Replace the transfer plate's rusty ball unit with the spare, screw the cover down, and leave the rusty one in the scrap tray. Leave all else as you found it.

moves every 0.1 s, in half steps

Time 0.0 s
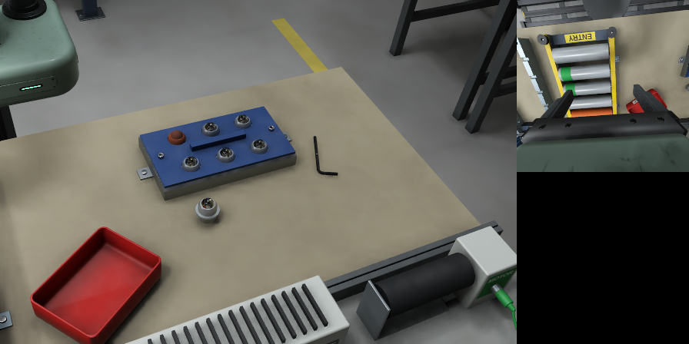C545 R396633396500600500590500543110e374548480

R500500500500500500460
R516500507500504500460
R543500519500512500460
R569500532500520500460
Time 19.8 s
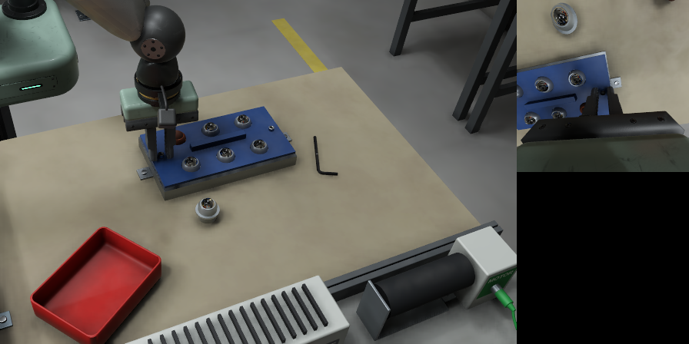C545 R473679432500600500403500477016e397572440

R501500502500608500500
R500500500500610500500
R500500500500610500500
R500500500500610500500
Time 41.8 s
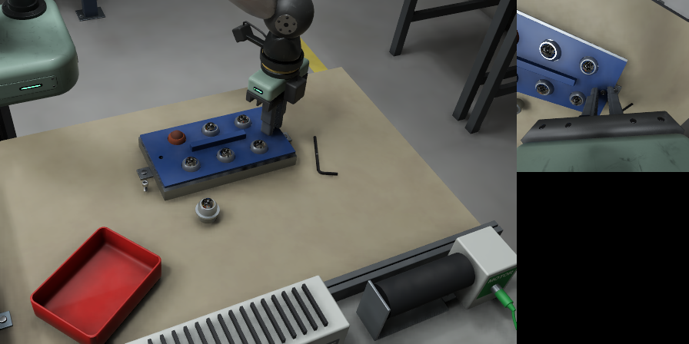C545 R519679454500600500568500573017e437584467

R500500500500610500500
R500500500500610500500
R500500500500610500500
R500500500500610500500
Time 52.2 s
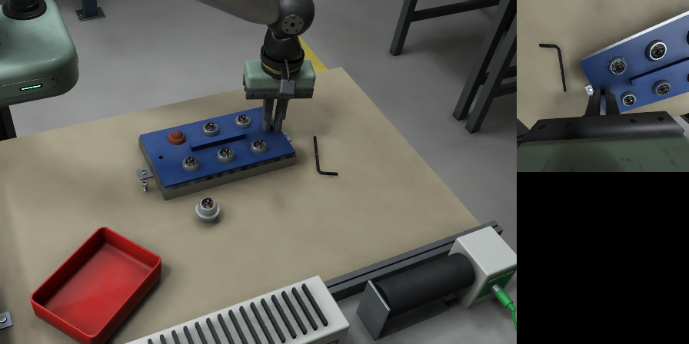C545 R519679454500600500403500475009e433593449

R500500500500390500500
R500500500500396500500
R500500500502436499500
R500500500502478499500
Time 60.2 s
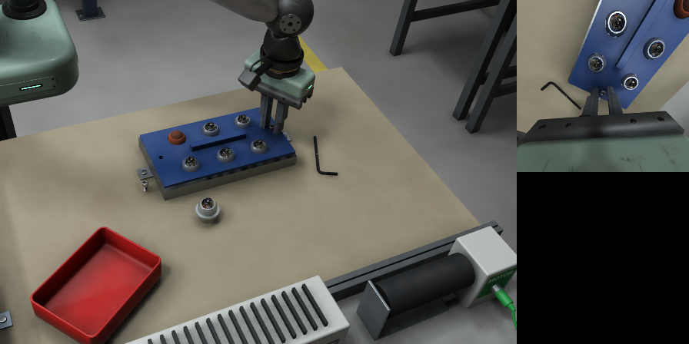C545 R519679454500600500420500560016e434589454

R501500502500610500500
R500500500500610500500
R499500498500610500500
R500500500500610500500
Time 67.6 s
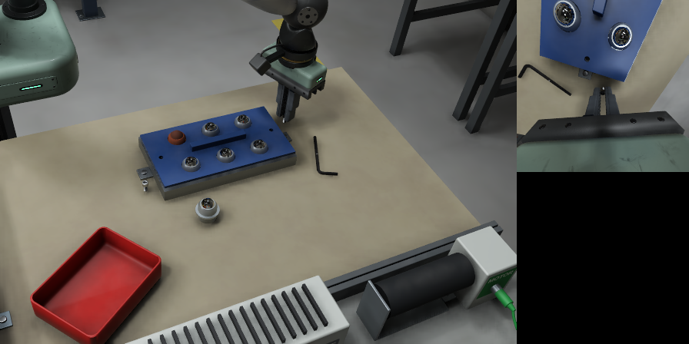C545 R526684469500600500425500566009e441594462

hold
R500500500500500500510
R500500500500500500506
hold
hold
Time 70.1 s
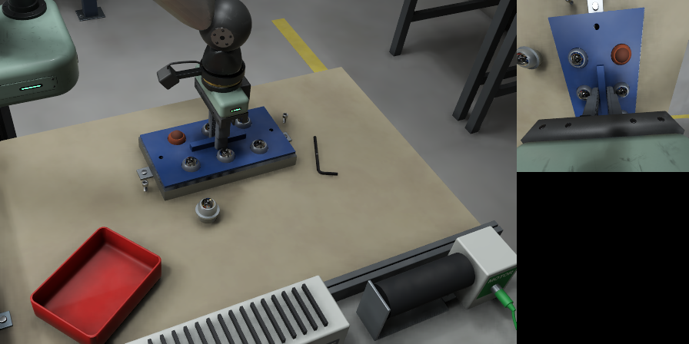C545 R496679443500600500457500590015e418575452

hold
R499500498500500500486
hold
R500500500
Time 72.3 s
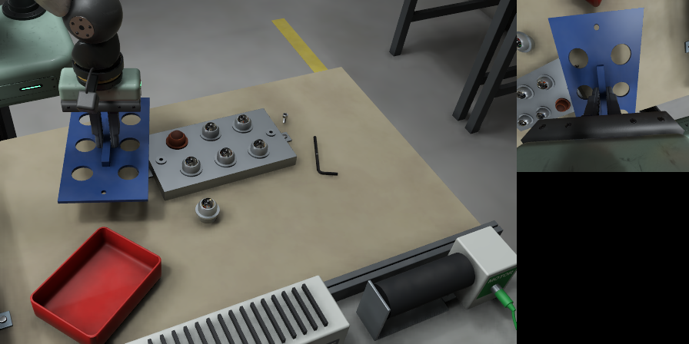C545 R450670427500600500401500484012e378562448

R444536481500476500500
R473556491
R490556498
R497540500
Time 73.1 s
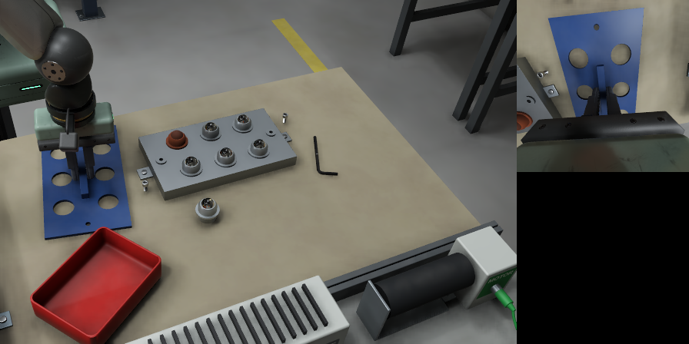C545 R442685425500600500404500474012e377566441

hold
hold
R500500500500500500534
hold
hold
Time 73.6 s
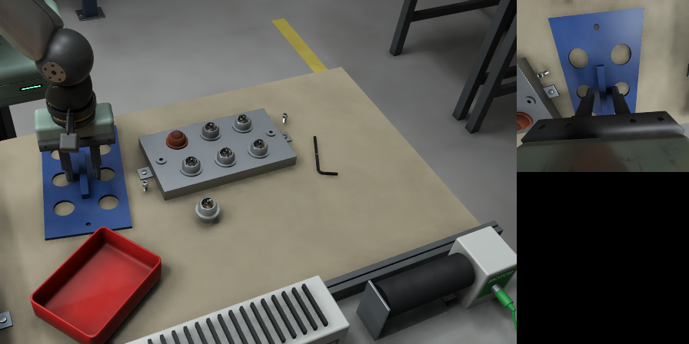C545 R442685424500600500403500474046e377566441

hold
R500496500
R500472500
R504446502
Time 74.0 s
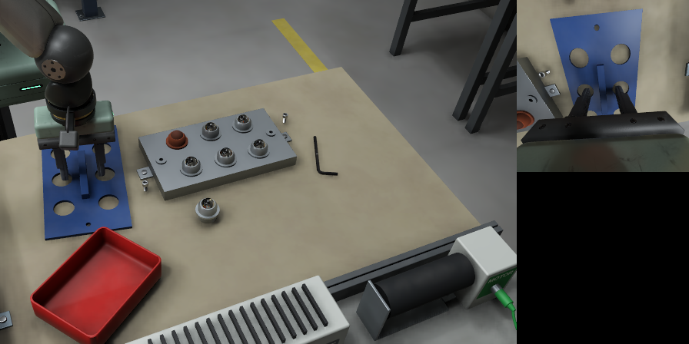C545 R442683424500600500403500474046e376565442

R523436512
R546440525
R568464537
R585488545
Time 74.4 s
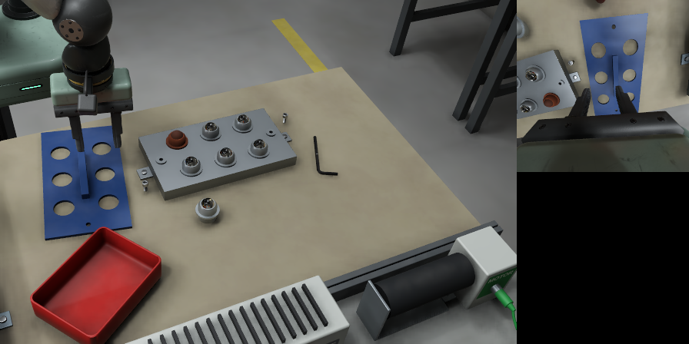C545 R451671430500600500403500474046e378562447

R593500549
R591502550
R587506548
R579512542
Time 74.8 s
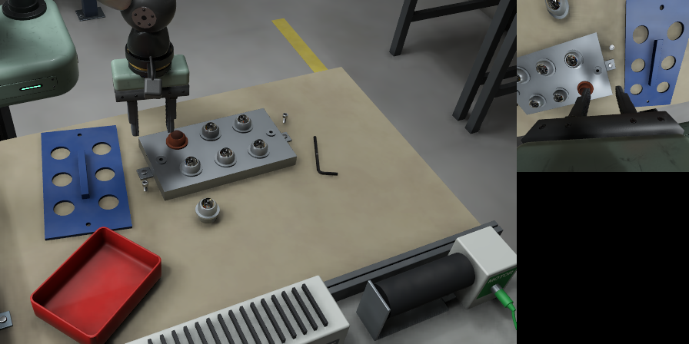C545 R471672440500600500403500474046e393567445

R551524526
R522534511
R505536503
R501532502
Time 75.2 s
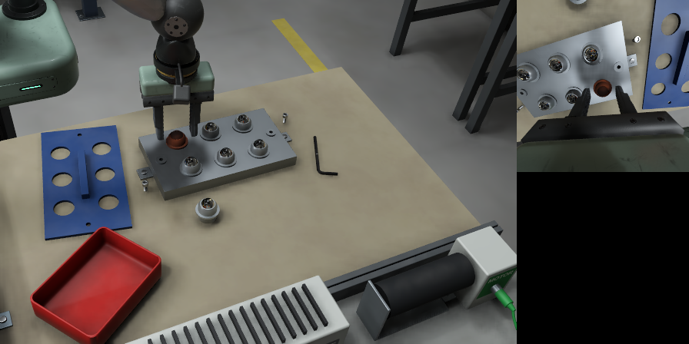C545 R478678444500600500403500474046e401572443

R498520501
R499506498
R500500500
hold
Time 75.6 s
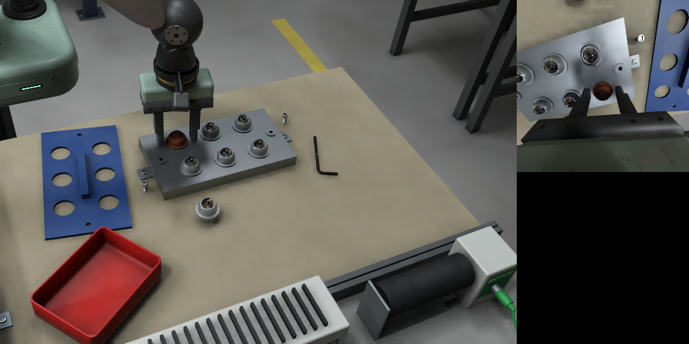C545 R478681444500600500403500474046e402573443

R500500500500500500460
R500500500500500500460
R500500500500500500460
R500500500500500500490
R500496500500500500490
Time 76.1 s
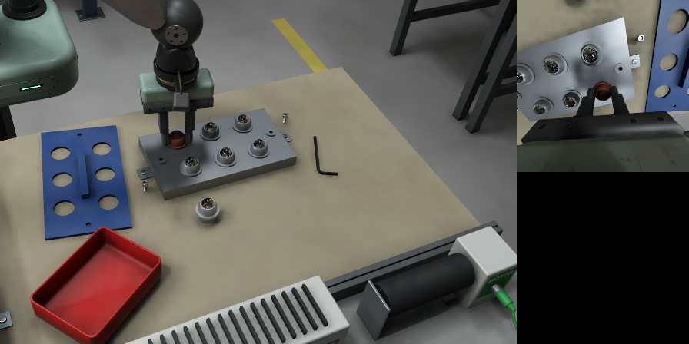C545 R478681444500600500403500474029e402573443

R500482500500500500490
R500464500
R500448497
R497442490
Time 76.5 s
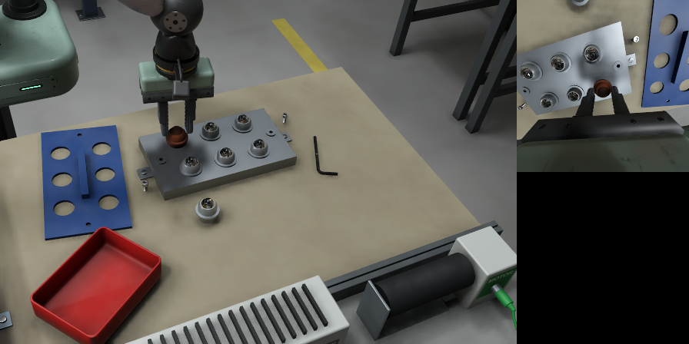C545 R478674444500600500403500474030e400570445

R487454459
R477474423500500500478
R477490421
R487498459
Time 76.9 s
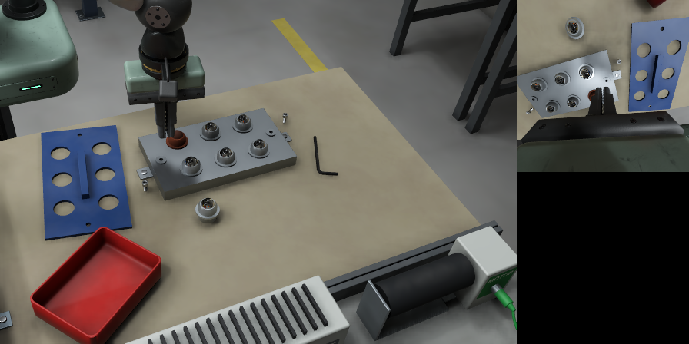C545 R475667431500600500403500474000e394569442

R498500491
R501500502
R501500504500500500540
R508500529500500500540
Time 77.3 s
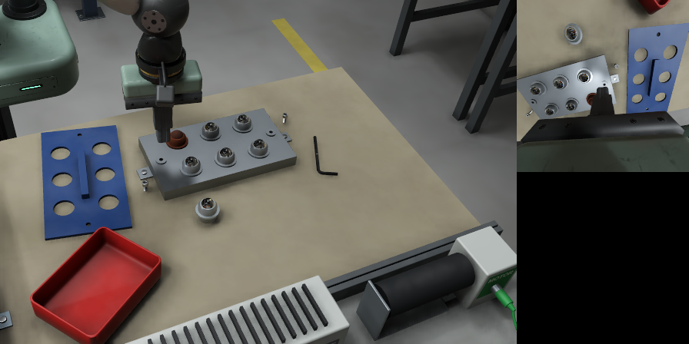C545 R474667430500600500403500474002e393569442

R515504554500500500540
R520522566500500500513
R518540560
R512546537
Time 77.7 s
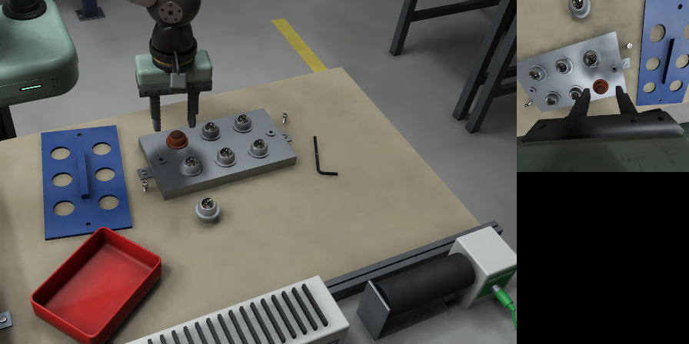C545 R478671443500600500404500474046e398569445

R503546510
R500540500
R500532500
R498518501
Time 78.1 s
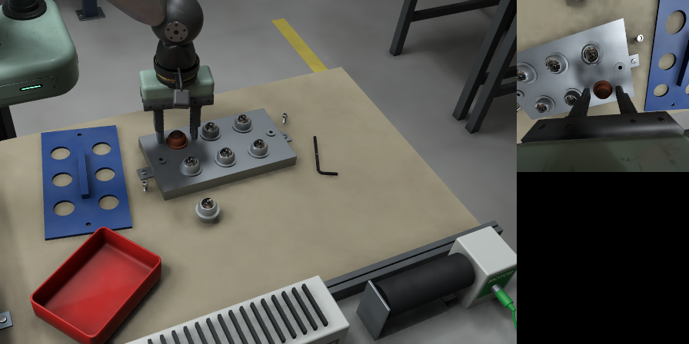C545 R478680444500600500403500474046e402572443

hold
hold
hold
R502500499500500500460
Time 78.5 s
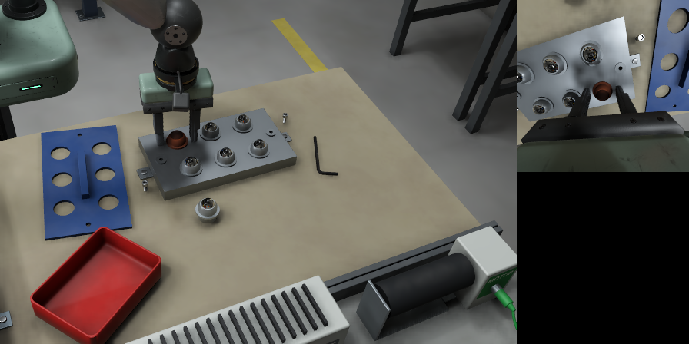C545 R478681444500600500403500474046e402572443

R502500499500500500460
R500500500500500500471
hold
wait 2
R500498500
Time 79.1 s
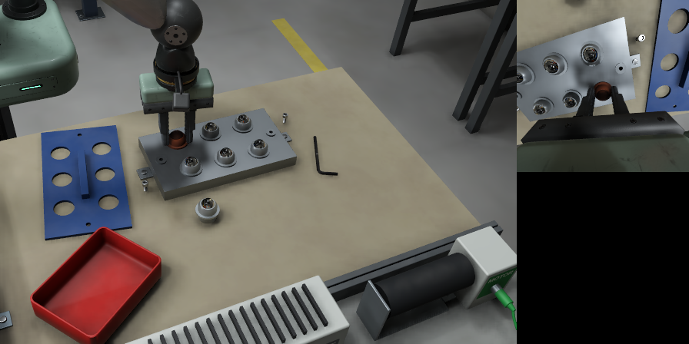C545 R478681444500600500403500474029e402572443

R500494500
R500490500
R500486500
R500484500
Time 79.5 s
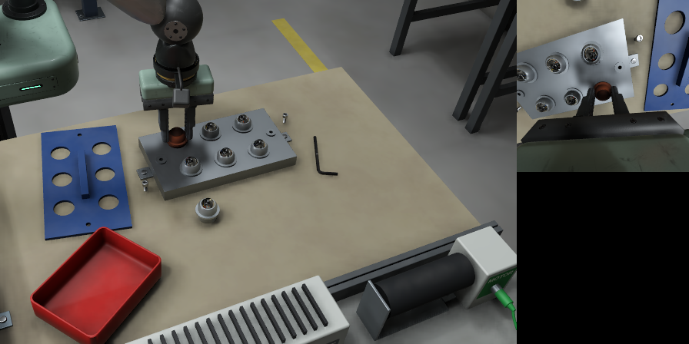C545 R478678444500600500403500474029e402572444

R500478500
R500476500
R500474500
R500476500
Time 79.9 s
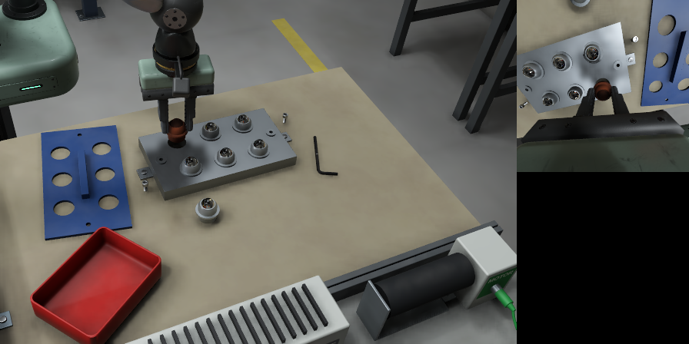C545 R478673444500600500403500474029e400570445

R500484500
hold
R500500500
hold
R500496497
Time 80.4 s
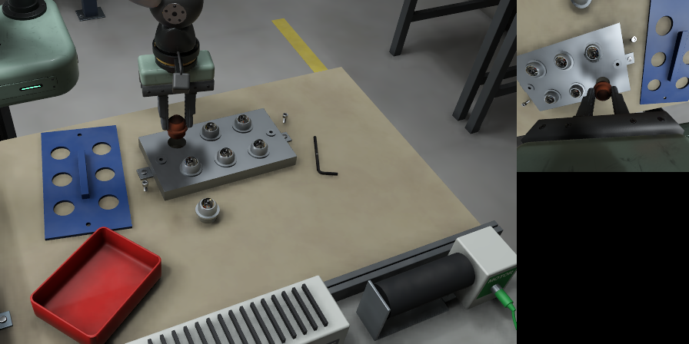C545 R478672444500600500403500474029e399569445

R497478487
R492464471
R482472443
R475490418
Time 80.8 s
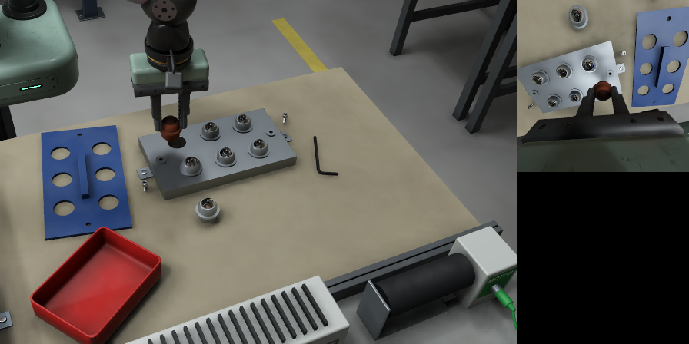C545 R476667435500600500403500474029e395568445

R473498406
R473500406498500501500
R472500407
R471498406
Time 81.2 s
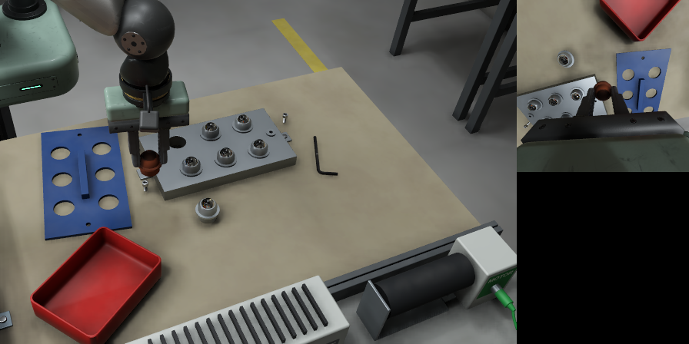C545 R470666414500600500404500474029e391571438

R472498404
R472500404
R472500404
R473500406
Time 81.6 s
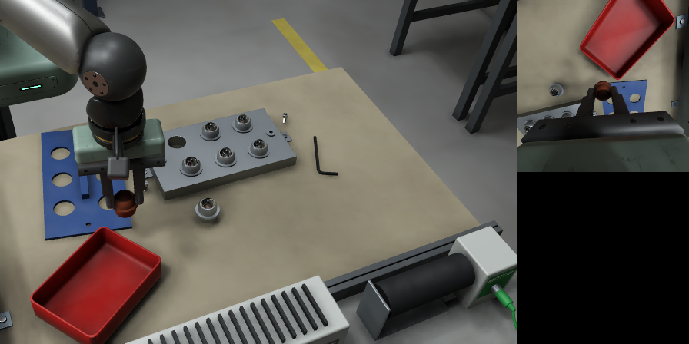C545 R464666393500600500404500474029e387577431

R475500408
R475500415
R478498431
R484500448
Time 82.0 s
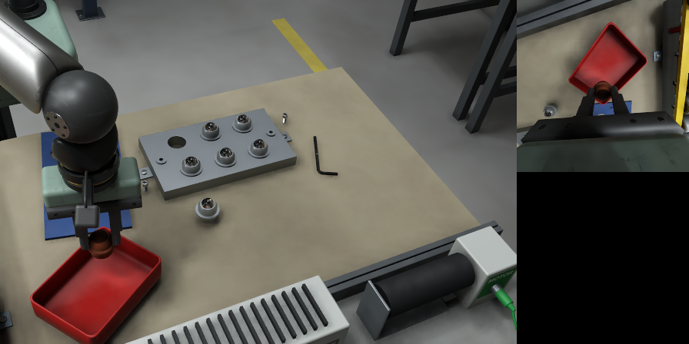C545 R459666376500600500403500474029e386584425

R492500473
hold
hold
hold
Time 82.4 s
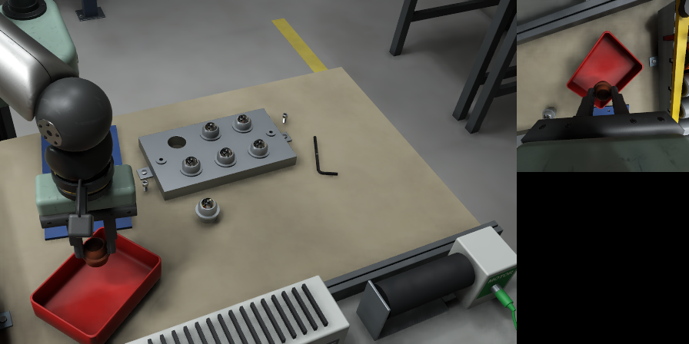C545 R458667374500600500404500474029e386585424

R501524502
R501548502e500522484
R500556500
R500548500
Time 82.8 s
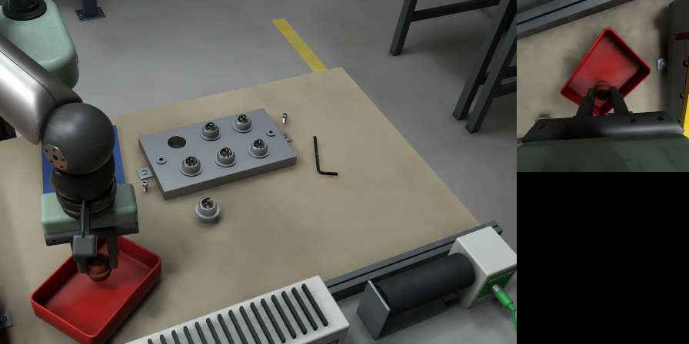C545 R458676374500600500403500474029e386589421

R501536502
R500526500
R500512500
R500502500
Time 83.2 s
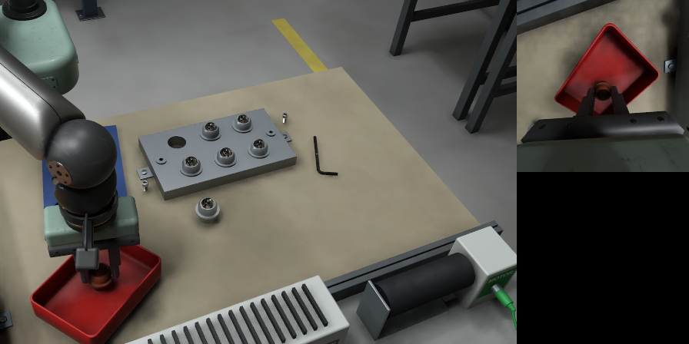C545 R459681374500600500403500474029e387591420

hold
hold
R500500500500500500517
hold
hold
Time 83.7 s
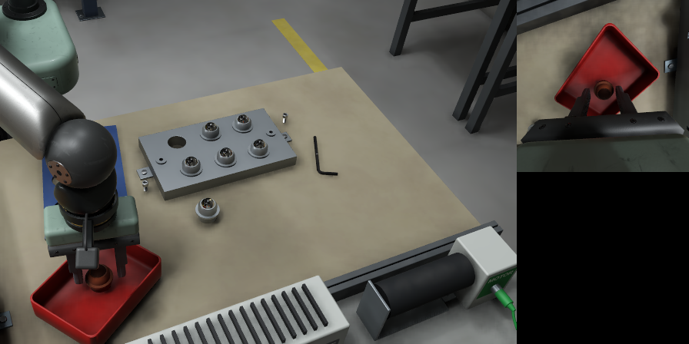C545 R459681374500600500404500474046e387591420

hold
R501486502
R507462505
R522454521
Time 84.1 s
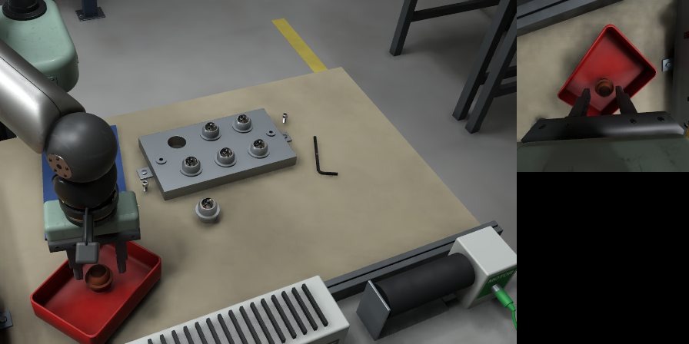C545 R459677374500600500403500474046e387590421

R546468545
R564484561
R571496569
R571500569
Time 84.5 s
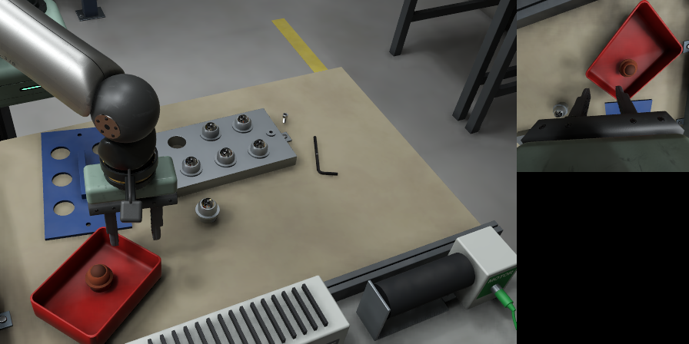C545 R471672386500600500404500474046e394587425

R572500568
R572500568
R569502567
R560504559
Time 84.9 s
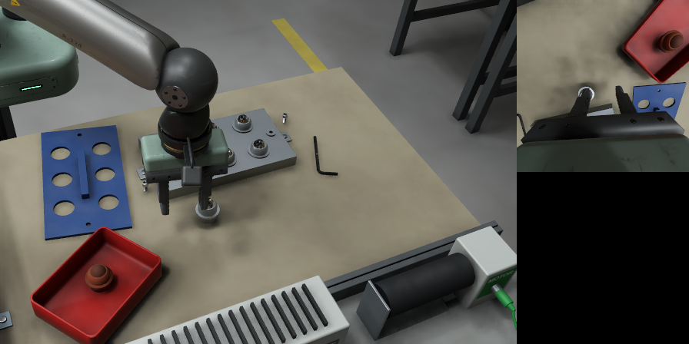C545 R487673402500600500403499474046e405587430

R546510545
R528512526
hold
hold
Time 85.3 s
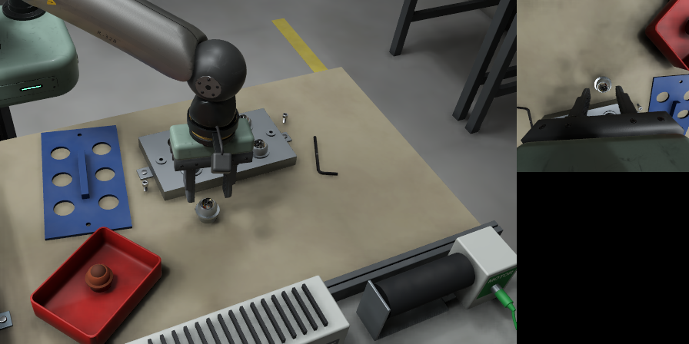C545 R494674408500600500403500474046e411589432

R500500500
hold
hold
R500516500
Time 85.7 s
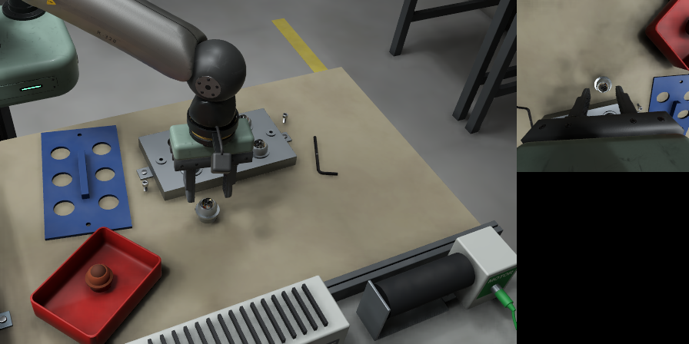C545 R494674408500600500403500474046e411589432

R500534500
R500538500502500499500
R500530500e500516487
R499514498e498510491
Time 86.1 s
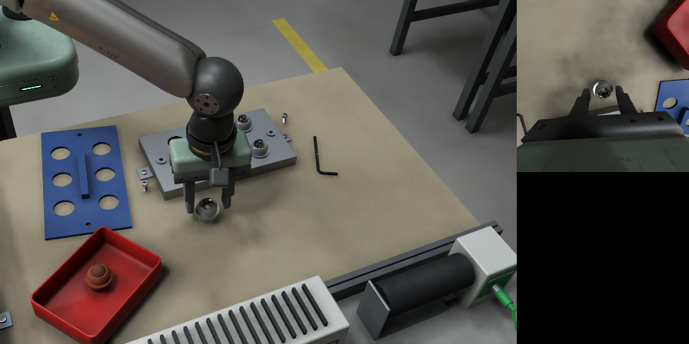C545 R494681408500600500404500474046e411592430

R500504500
hold
hold
R500500500500500500460
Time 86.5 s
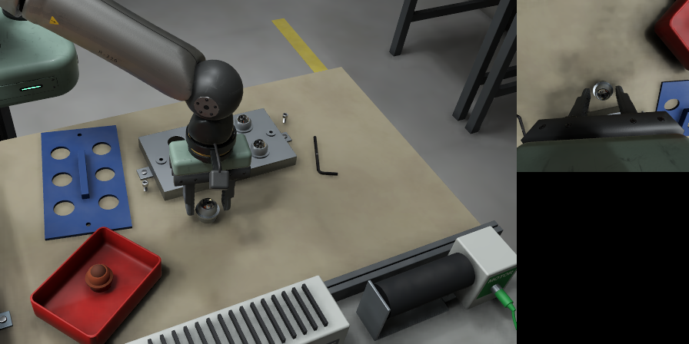C545 R494682408500600500403500474046e411592430

R500500500500500500460
R500500500500500500471
hold
R500496500
R500470500
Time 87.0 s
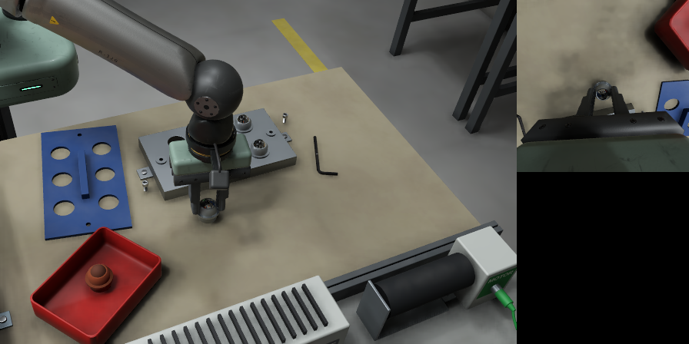C545 R494682408500600500404500474029e411592430

R498442504
R490428523
R479434547
R468458575
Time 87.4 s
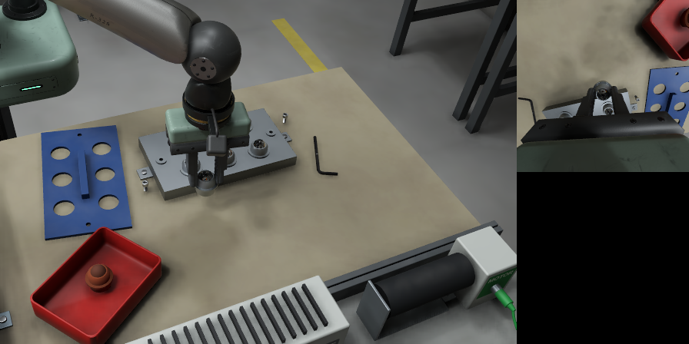C545 R491668413501600500403501474029e407584434

R463486594
R458498601
R459502599501500502500
R463516588
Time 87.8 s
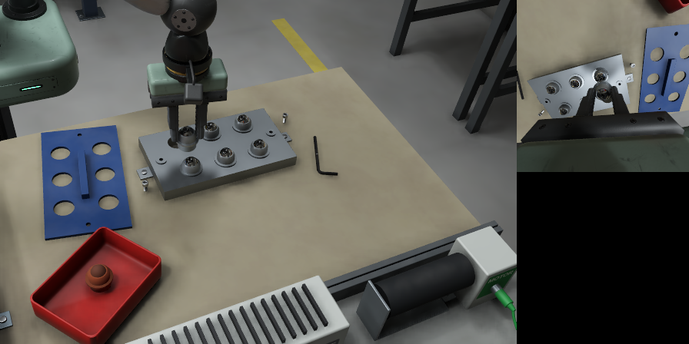C545 R482667435500600500403500474029e400571443

R471532569e493484516
R483536539
R494536512
R501532502
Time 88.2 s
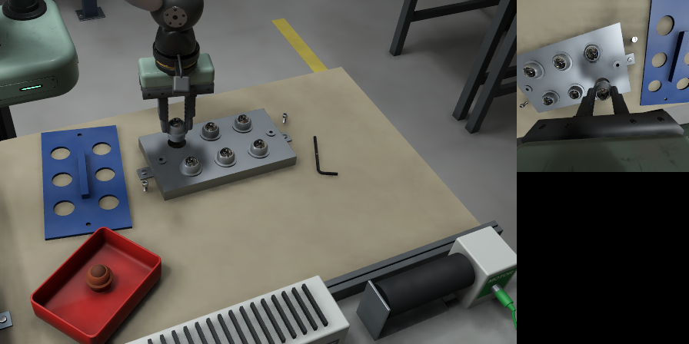C545 R478674444500600500403500474029e400570445

R501526502
R500524500
R499522498
R500514500
